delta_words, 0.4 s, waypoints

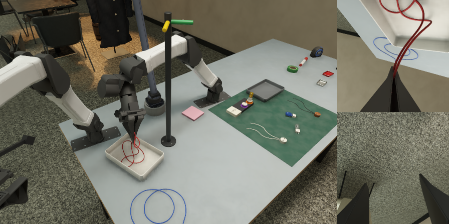R -392 510 296, 1 98 -21, 99 -4 -15, 75. L -123 559 537, 21 67 -72, 90 15 40, 1. Camera 673, 0 63 78, 100 0 0

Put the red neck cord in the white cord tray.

R right 0 tipaway 0 L left 9 down 47 away 6 tipaway 2 ccw 9 tipleft 13 close 1
